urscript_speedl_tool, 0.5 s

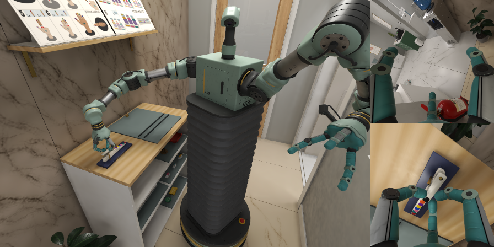R -445 666 842, 11 99 -1, -92 10 38, 15, tips 0 -20 133, 11 8 131, -11 8 131. L 351 340 380, -78 41 -47, -37 30 88, 142, tips 0 82 147, 71 -41 147, -71 -41 147. Base. Camera 732, -1 51 86, 100 1 0

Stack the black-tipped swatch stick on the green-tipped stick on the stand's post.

speedl(in_tool([0.000, 0.001, 0.013, 0.00, -0.06, -0.01]), a=5) # right
rq_move(235) # right
set_thumb([0.000, 0.000, 0.000]) # right
set_index([0.000, 0.000, 0.000]) # right
set_middle([0.000, 0.000, 0.000]) # right
speedl(in_tool([0.000, 0.000, 0.000, 0.00, 0.00, 0.00]), a=5) # left
rq_move(0) # left
set_thumb([0.000, 0.000, 0.000]) # left
set_index([0.000, 0.000, 0.000]) # left
set_middle([0.000, 0.000, 0.000]) # left
set_base([0.000, 0.000, 0.000])
